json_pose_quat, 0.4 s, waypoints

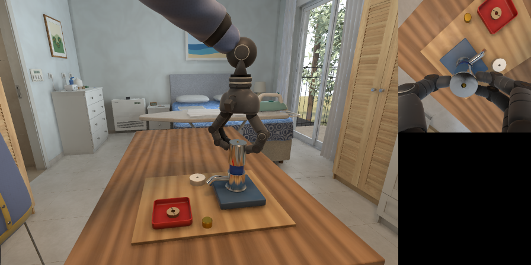R 837 91 977, 0 0 -100, -80 60 0, 43, tips 0 -36 160, 15 30 159, -15 29 159. Base. Camera 699 -468 1197, 5 96 -28, 100 -5 -1
{"arm": {"position": [0.837, 0.091, 0.977], "rotation": [0.001, -0.445, 0.896, 0.001], "gripper": 0.043, "thumb": [0.000, -0.036, 0.160], "index": [0.015, 0.030, 0.159], "middle": [-0.015, 0.029, 0.159]}, "base": [0.000, 0.000, 0.000]}

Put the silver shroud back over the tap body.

{"arm": {"position": [0.837, 0.092, 0.946], "rotation": [0.002, -0.445, 0.896, 0.002], "gripper": 0.028, "thumb": [0.000, -0.033, 0.159], "index": [0.015, 0.027, 0.158], "middle": [-0.015, 0.028, 0.159]}}
